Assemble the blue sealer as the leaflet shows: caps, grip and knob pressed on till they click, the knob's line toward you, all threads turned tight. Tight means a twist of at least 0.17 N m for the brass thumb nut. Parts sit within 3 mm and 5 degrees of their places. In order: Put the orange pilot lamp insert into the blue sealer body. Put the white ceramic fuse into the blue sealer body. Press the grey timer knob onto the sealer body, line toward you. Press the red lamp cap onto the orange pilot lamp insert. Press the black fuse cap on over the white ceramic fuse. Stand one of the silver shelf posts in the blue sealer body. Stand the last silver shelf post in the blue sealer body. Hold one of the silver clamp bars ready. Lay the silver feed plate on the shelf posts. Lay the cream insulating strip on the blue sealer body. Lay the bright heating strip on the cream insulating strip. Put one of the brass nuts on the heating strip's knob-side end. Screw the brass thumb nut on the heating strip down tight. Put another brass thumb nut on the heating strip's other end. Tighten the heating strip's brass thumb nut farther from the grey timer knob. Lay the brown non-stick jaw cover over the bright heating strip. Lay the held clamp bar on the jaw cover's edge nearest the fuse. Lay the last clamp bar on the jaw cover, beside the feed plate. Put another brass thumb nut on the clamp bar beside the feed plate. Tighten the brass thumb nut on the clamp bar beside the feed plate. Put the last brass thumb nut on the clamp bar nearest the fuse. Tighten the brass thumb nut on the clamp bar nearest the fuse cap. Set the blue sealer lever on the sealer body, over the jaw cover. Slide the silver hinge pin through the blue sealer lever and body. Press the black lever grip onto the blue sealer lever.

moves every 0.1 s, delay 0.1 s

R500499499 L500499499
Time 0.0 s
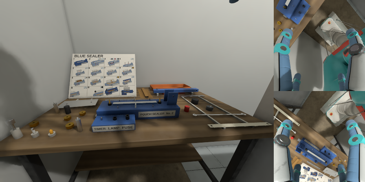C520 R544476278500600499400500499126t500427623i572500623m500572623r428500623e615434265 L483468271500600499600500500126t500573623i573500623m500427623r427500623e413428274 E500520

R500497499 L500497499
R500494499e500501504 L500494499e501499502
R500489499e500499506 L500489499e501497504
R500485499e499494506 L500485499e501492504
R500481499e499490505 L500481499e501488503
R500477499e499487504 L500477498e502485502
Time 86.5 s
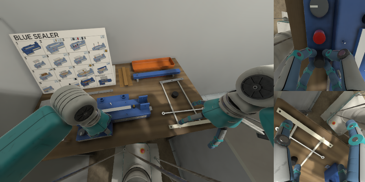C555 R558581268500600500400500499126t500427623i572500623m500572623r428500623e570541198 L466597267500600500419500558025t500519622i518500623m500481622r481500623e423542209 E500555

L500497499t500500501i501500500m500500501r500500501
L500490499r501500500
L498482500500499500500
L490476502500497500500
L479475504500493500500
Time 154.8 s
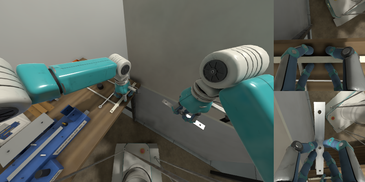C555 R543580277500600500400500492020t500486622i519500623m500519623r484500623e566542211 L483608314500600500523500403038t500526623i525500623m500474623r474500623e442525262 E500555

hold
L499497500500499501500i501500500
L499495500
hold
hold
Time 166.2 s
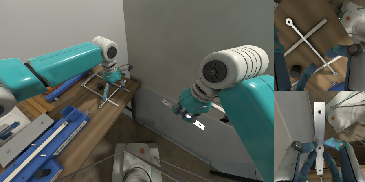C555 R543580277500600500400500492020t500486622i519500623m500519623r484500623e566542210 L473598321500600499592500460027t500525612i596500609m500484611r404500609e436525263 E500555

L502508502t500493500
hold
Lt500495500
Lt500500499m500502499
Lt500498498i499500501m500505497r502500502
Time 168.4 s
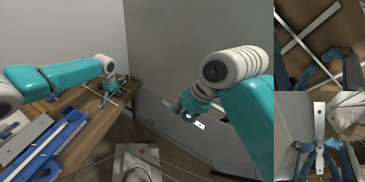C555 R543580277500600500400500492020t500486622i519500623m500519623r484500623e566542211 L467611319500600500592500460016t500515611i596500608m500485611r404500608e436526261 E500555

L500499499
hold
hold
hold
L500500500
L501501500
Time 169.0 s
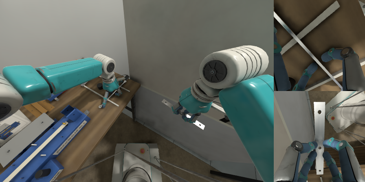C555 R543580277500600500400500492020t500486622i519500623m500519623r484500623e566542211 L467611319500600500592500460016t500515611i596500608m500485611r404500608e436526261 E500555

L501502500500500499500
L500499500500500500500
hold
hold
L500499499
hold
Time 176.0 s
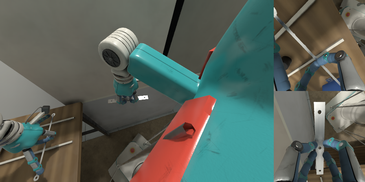C555 R493580292500600500437500422020t500486622i519500623m500519623r484500623e557542262 L415597258499600500593500538000t500504611i599500606m500492611r402500607e430532188 E454555

Lm500501500 E638500
Lm500500499 E649500
E650500
E639500
Lm500501500 E617500
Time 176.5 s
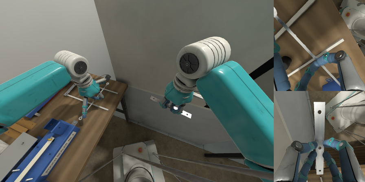C555 R538580282500600500402500481020t500486622i519500623m500519623r484500623e567542217 L456597306500600500595500469000t500504611i599500606m500492611r402500607e422532243 E494555

Lm500501500 E585500
E550500
hold
hold
hold
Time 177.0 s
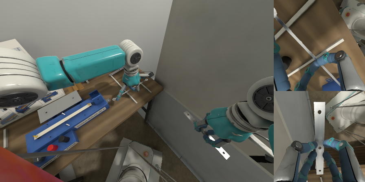C555 R558580260500600500403500526020t500486622i519500623m500519623r484500623e557542189 L495597318500600501572500431000t500504611i599500606m500492611r402500607e437532275 E520555

hold
hold
hold
L493492490
L486485478
L477480467
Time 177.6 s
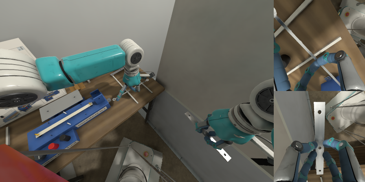C555 R558580260500600500404500526020t500486622i519500623m500519623r484500623e557542189 L493594313500600501572500430000t500504611i599500606m500492611r402500607e433534273 E520555

L472477460
L466476456500499500500
L463477455e457505469
L459479455e456500469
L456481456500499501500e455496467
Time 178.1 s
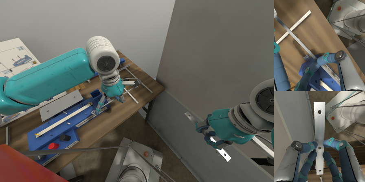C555 R558580260500600500404500526020t500486622i519500623m500519623r484500623e557542189 L477583293500600501572501430000t500503611i599500606m500492611r402500607e416538260 E520555

L454484458
L452486460
L448490464499499500500
L446495467
L446500473500499501500e449463467
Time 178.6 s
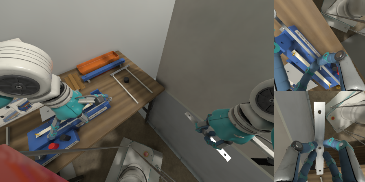C555 R558580260500600500404500526020t500486622i519500623m500519623r484500623e557542189 L448577270500600501573501432000t500504611i599500606m500492611r402500607e385528235 E520555

L448505481
L455511493
L463516504
L474520516
L484523524
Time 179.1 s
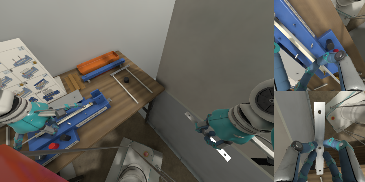C555 R558580260500600500404500526020t500486622i519500623m500519623r484500623e557542189 L427584268499600501573501432000t500504611i599500606m500492611r402500607e369513228 E520555

L493520526
L499515521
L501507512500499500500
hold
hold
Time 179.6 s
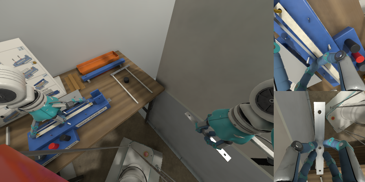C555 R558580260500600500404500526020t500486622i519500623m500519623r484500623e557542189 L425590277499600501574501433000t500504611i599500606m500492611r402500607e371516233 E520555

hold
hold
hold
hold
L499500500500501500500
L499501500500503500500
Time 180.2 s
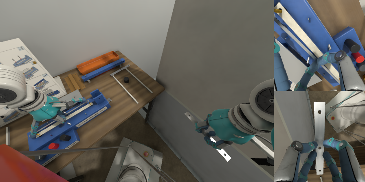C555 R558580260500600500404500526020t500486622i519500623m500519623r484500623e557542189 L425590277499600501574501433000t500504611i599500606m500492611r402500607e371516233 E520555

L499502500501503500500
L500503500501503500500
L500504499
L500504500
L500504500
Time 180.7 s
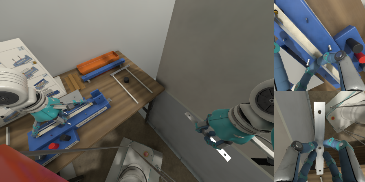C555 R558580260500600500404500526020t500486622i519500623m500519623r484500623e557542189 L425593277499600502571502429000t500504611i599500606m500492611r402500607e371516233 E520555

L500504500
L500499500
hold
L500499500
hold
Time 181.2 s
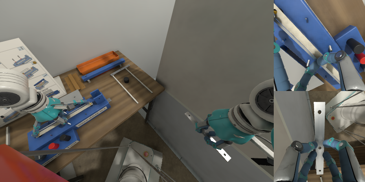C555 R558580260500600500404500526020t500486622i519500623m500519623r484500623e557542189 L425593277499600502571502429000t500503610i599500606m500492611r402500607e371516233 E520555

hold
hold
L500497500
L500495499
L499495499
hold
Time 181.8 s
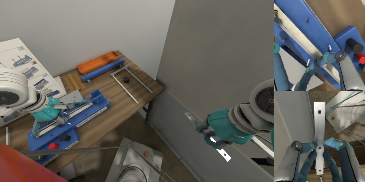C555 R558580260500600500404500526020t500486622i519500623m500519623r484500623e557542189 L425592276499600502571502429000t500504611i599500606m500492611r402500607e371516233 E520555

hold
hold
hold
hold
L501499501
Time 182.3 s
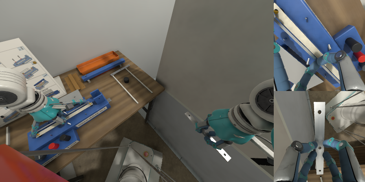C555 R558580260500600500404500526020t500486622i519500623m500519623r484500623e557542189 L424592276499600502571502429000t500504611i599500606m500492611r402500607e371516233 E520555

hold
hold
hold
L500499499501500500500
L500499499502500501500
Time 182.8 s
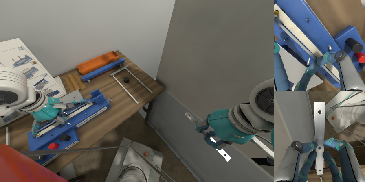C555 R558580260500600500404500526020t500486622i519500623m500519623r484500623e557542189 L425592277499600502571502429000t500504611i599500606m500492611r402500607e371516233 E520555

L500499499503500502500
L500499499504500503500
L500499499504500503500
L501499499504500503500
L500500499503500503500
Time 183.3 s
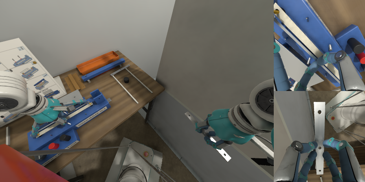C555 R558580260500600500404500526020t500486622i519500623m500519623r484500623e557542189 L425592277494599509571510430000t500504611i599500606m500492611r402500607e372517231 E520555

L500500498503500503500
L500501499
L500503499
L500504500501500500500
L500504500
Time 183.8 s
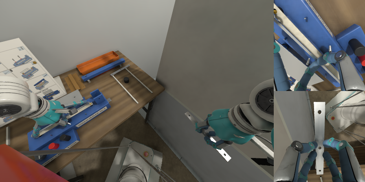C555 R558580260500600500404500526020t500486622i519500623m500519623r484500623e557542189 L425593276491599512570515430000t500504610i599500606m500492611r402500607e373518230 E520555

L500499500500500500500
Lm500501500
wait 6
L500500499
hold
hold
hold
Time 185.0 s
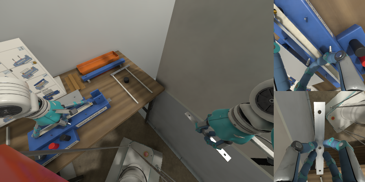C555 R558580260500600500404500526020t500486622i519500623m500519623r484500623e557542189 L425593276491599512570515430000t500503610i599500606m500491611r402500607e373518230 E520555

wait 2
L500499499
L499498499
L499497500
hold
L500499501
L500500501
L500501500
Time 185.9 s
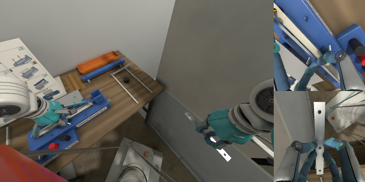C555 R558580260500600500404500526020t500486622i519500623m500519623r484500623e557542189 L424593276491599512570515430000t500503611i599500606m500491611r402500607e373518230 E520555

hold
L500500500
L500501500
L500501499
L500500500
L501499500
L502498501
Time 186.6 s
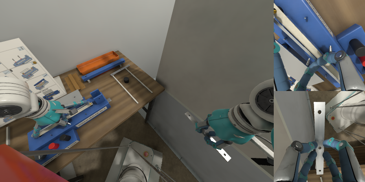C555 R558580260500600500404500526020t500486622i519500623m500519623r484500623e557542189 L424593276491599512570515430000t500503610i599500606m500491611r402500607e373518230 E520555

L501498500
L501497499
hold
L501499499
L500500499
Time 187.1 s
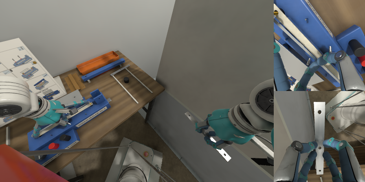C555 R558580260500600500404500526020t500486622i519500623m500519623r484500623e557542189 L425593276491599512570515430000t500503611i599500606m500491611r402500607e373519230 E520555

L500501500
hold
L500500500
hold
L500501500
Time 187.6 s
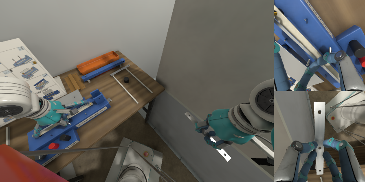C555 R558580260500600500404500526020t500486622i519500623m500519623r484500623e557542189 L425593276491599512570515430000t500503611i599500606m500491611r402500607e374519230 E520555

L499501500
L499499499
L498498498
hold
L499498500
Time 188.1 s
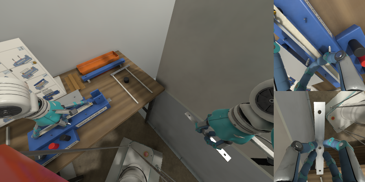C555 R558580260500600500404500526020t500486622i519500623m500519623r484500623e557542189 L425593276491599512570515430000t500503611i599500606m500491611r402500607e373518229 E520555

L499498500
hold
hold
L500500500
L500501500
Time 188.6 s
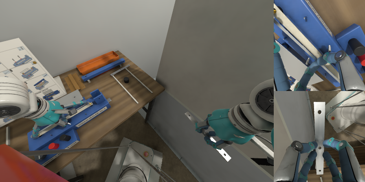C555 R558580260500600500404500526020t500486622i519500623m500519623r484500623e557542189 L424593276491599512570515430000t500503611i599500606m500491611r402500607e373518229 E520555

hold
L500501499
hold
L500499500
L499498500
hold
L499498501
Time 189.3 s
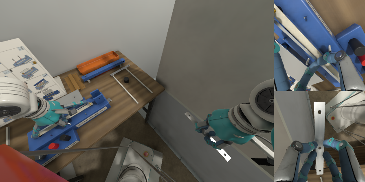C555 R558580260500600500404500526020t500486622i519500623m500519623r484500623e557542189 L424593276491599512570515430000t500503611i599500606m500491611r402500607e373518229 E520555

L500498502
hold
hold
L500500500
L500501500
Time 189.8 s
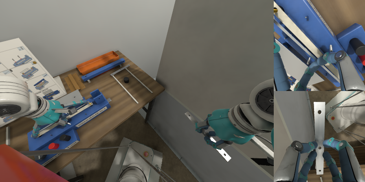C555 R558580260500600500404500526020t500486622i519500623m500519623r484500623e557542189 L424593277491599512570515430000t500503611i599500606m500491611r402500607e373518229 E520555

hold
L500501499
hold
L499500499
L500499499
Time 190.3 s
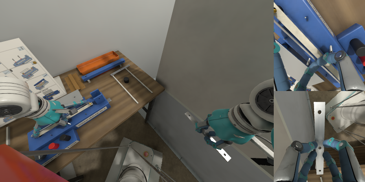C555 R558580260500600500404500526020t500486622i519500623m500519623r484500623e557542189 L424593277491599512570515430000t500503610i599500606m500491611r402500607e373518229 E520555

L500497500
L501498500
L500500501
L500501500
L500501500
